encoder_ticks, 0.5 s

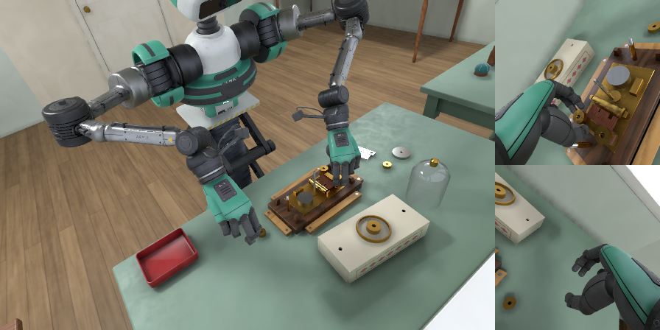R joints 113 64 -105 105 68 -60 49, 577 -270 149, 0 -1 -100, 100 0 0, 38, tips 15 20 124, 23 74 125, 6 73 125, -10 40 66, -21 39 59. L joints 115 37 -122 104 68 -37 51, 544 57 64, 0 1 -100, -85 52 1, 27, tips 15 -26 124, 24 -67 126, 6 -67 125, -10 -40 65, -21 -39 59. Torso joints 219. Base. Camera 966 -426 674, -68 35 -64, 56 81 -16
3333,2780,851,3248,2824,1371,2602,38,15,20,124,23,74,125,6,73,125,-10,40,66,-21,39,59,3362,2464,657,3237,2818,1624,2624,27,15,-26,124,24,-67,126,6,-67,125,-10,-40,65,-21,-39,59,219,0,0,2048

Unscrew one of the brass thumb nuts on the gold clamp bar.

3332,2779,850,3246,2823,1372,2601,38,15,20,124,23,74,125,6,73,125,-10,40,66,-21,39,59,3191,2502,861,3082,3262,1567,1758,27,15,-26,124,24,-68,126,6,-67,125,-10,-40,66,-21,-39,59,220,0,0,2048
